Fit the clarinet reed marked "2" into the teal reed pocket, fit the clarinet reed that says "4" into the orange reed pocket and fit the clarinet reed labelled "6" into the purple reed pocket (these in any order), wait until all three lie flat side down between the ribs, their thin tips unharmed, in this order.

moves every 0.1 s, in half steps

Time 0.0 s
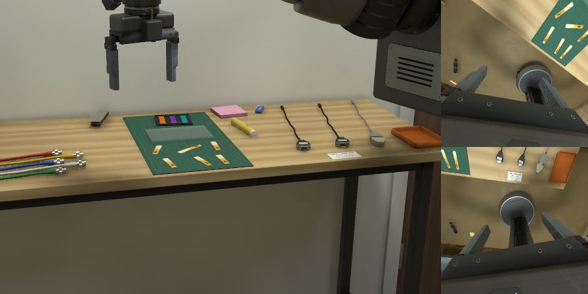C519 R579564613500600500582500558110e614484663 L463584581500600500582500558110e463506521

hold
B505500500
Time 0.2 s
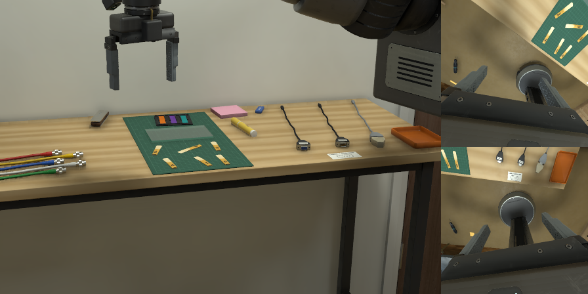C519 R579564613500600500582500558110e614484663 L463584581500600500582500558110e463506521

B516500500
B531500500
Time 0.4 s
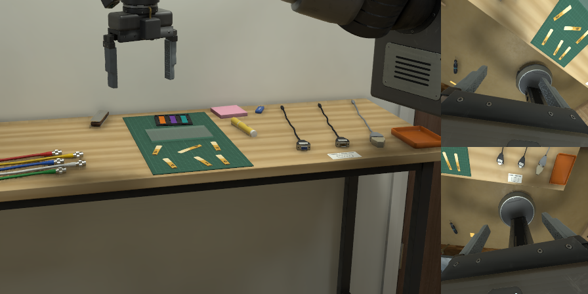C519 R577563616500600501582500558110e613484665 L462583583500600501582500558110e462506523

B545500500
B554500500
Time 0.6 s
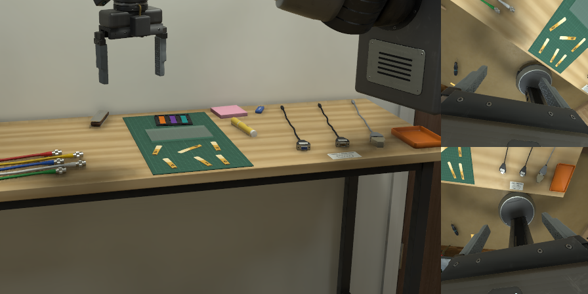C519 R571564625500600500582500558110e608484672 L455584592500600500582500558110e457506530

B558500500
B556500500
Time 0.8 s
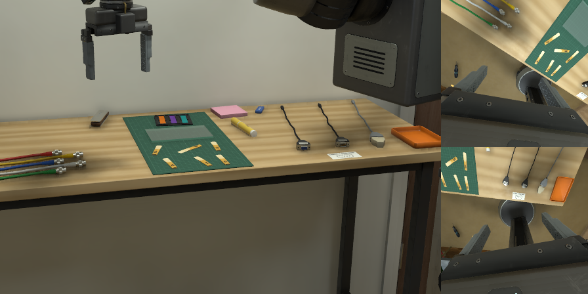C519 R563564636500600500582500558110e601484682 L448584603500600500582500558110e450506540

B549500500
B537500500
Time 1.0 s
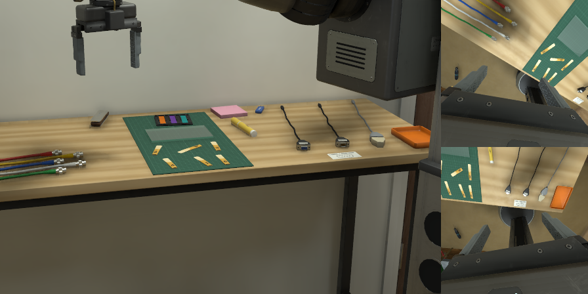C519 R558564643500600500582500558110e595484691 L442584611500600500582500558110e443506549

B522500500
hold
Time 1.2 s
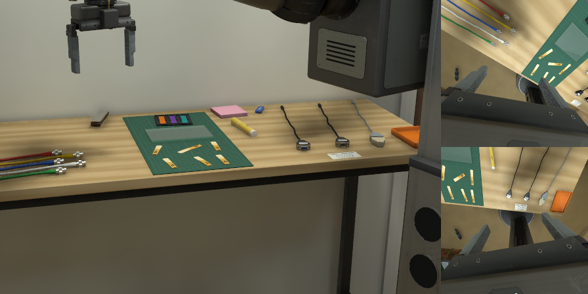C519 R555564647500600500582500558110e591484695 L440584614500600499582500558110e440506554

hold
hold
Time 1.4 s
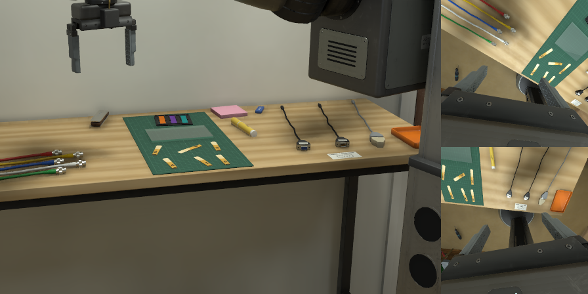C519 R556564646500600500582500558110e591484696 L440584613500600500582500558110e440506554

hold
hold
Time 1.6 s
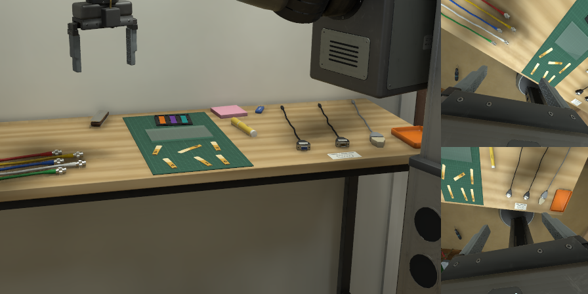C519 R556564646500600500582500558110e591484695 L441584613500600500582500558110e440506554

L506514504500500500460e501496502
L520524500500502500460e502492505
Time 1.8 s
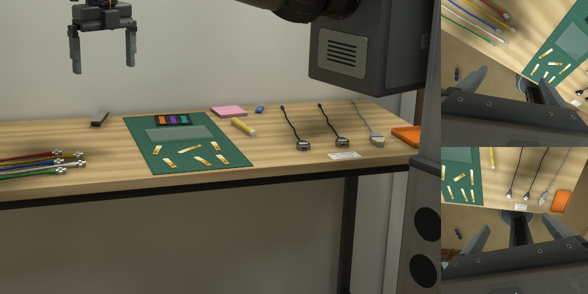C519 R556564646500600500582500558110e591484695 L441585613500600500582500558102e440506554

R503498497 L539544500500506500460e500498511
L552562503500510500460e497512519
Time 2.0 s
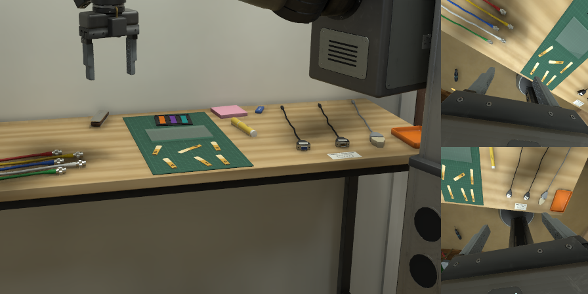C519 R556564646500600500582500558110e591484695 L444588613500600500582500557080e440505555

L564582506500512500460e493528527
L570594506500514500463e490542537
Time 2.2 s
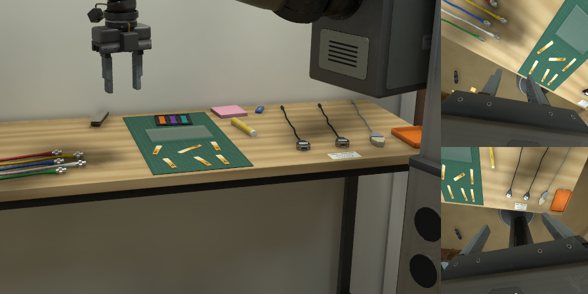C519 R556564646500600500582500558110e591484695 L449596614500600500585501553052e440508557

L577598505500516500500e490548546
L579598504502518499500e495548553
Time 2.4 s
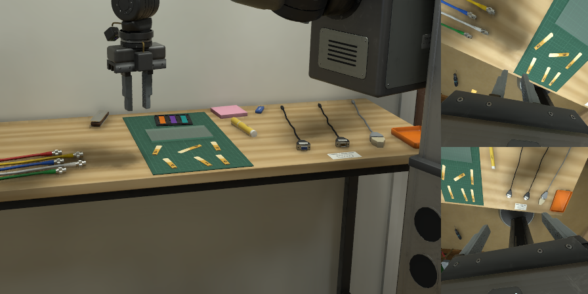C519 R556564646500600500582500558110e591484695 L458608614499600499588501548029e439512562

L577596505501516497500
L574596504499514498500
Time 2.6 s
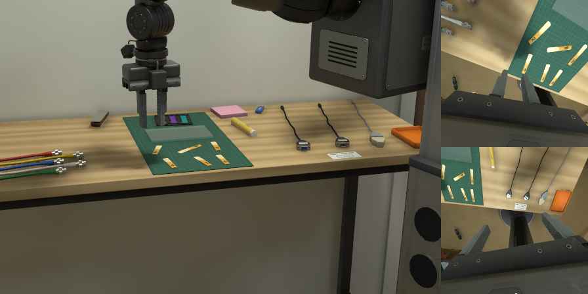C519 R556564646500600500582500558110e591485695 L466617615500600499590500543029e439517568

L563594505500512500500
L547586503500510500500e501582541
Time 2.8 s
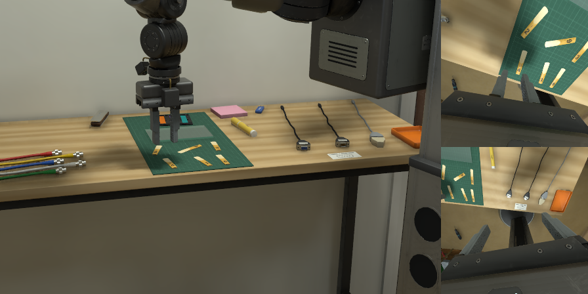C519 R556564646500600500582500558110e592484695 L471624615500600499592501540029e439523574

L527566501502506499500
L513546499
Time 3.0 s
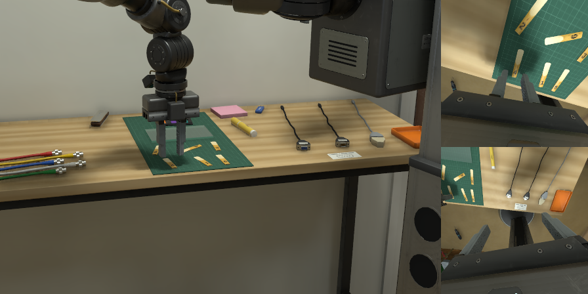C519 R556564646500600500582500558110e591484695 L474631615500600499593500538029e439531577

L504524498
hold
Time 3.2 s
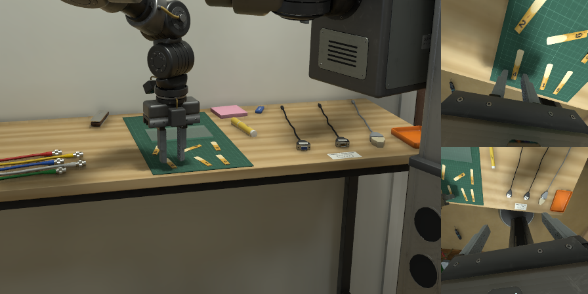C519 R556564646500600500582500558110e591484695 L474634615500600500593500538029e439533577

hold
hold
hold
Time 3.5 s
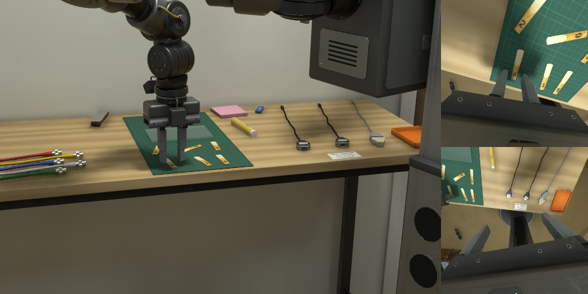C519 R556564646500600500582500558110e591484695 L474634615500600500593500538029e439533577

L500506500500500500497
L502512499
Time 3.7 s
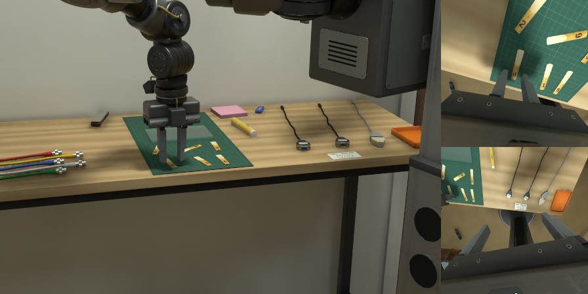C519 R556564646500600500582500558110e591484695 L474634615500600500593500538029e439533577

L502514499
L502514499500500500497
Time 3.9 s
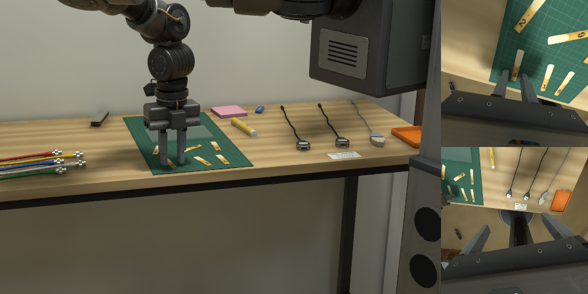C519 R556564646500600500582500558110e591484695 L474636615500600500593500538026e439535577

hold
L500506500
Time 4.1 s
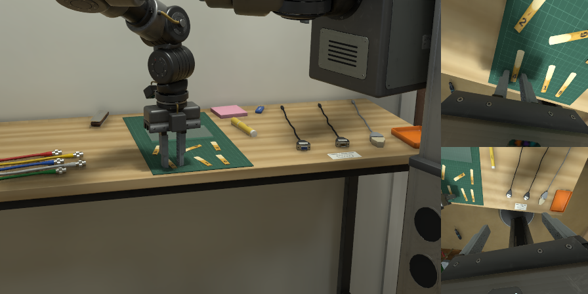C519 R556564646500600500582500558110e591484695 L474637615500600500593500538023e439536577

hold
L500500500500500500497
